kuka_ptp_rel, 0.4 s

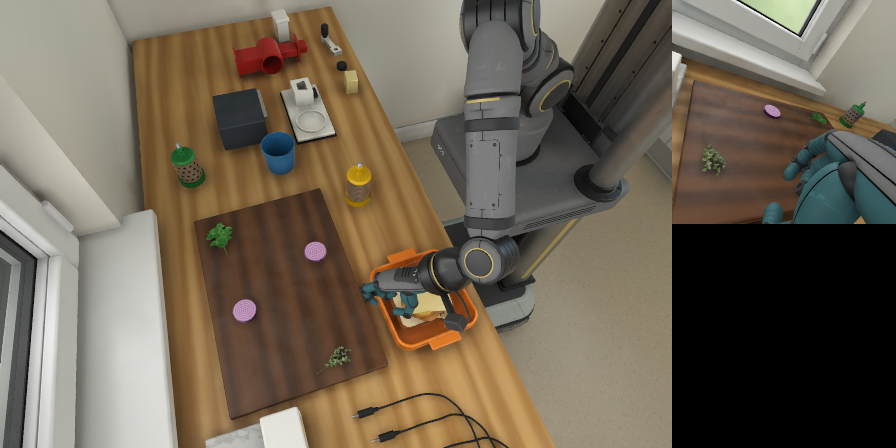R joints -14 39 44 108 99 -66 -32, 429 277 107, 18 16 -97, 75 -66 3, 15, tips 14 20 90, 14 59 92, 5 37 62. Torso joints 521. Base. Camera 584 506 800, -15 -51 -85, -96 29 0

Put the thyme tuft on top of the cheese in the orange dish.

PTP_REL {A1 -7.88, A2 10.56, A3 -4.20, A4 -16.40, A5 -0.60, A6 -6.07, A7 9.98}
GRIP(15.5)
